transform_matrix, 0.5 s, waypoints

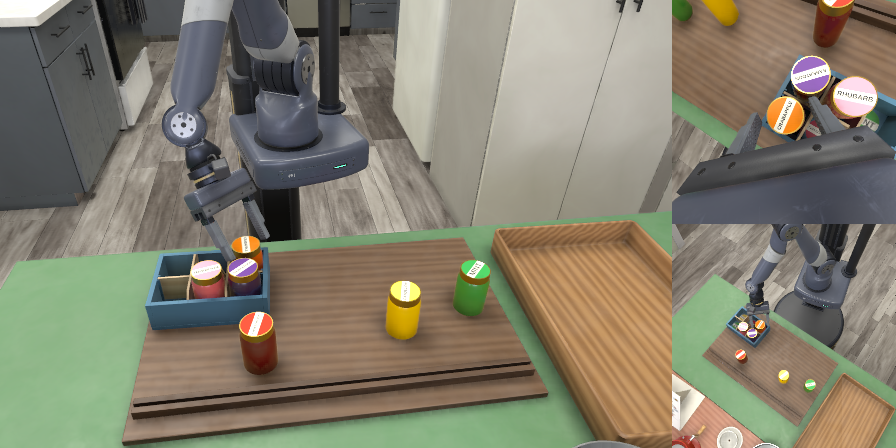R 420 -194 110, 48 26 -84, 48 -88 0, 70. Base. Camera 1136 -314 662, -75 31 -58, 38 93 0
matrix: 0.737 0.476 0.480 0.420 0.400 -0.880 0.257 -0.194 0.545 0.003 -0.839 0.110; gripper: 0.070
base: 0.000 0.000 0.000

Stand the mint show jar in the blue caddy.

matrix: 0.701 0.545 0.460 0.453 0.457 -0.839 0.296 -0.136 0.547 0.003 -0.837 0.136
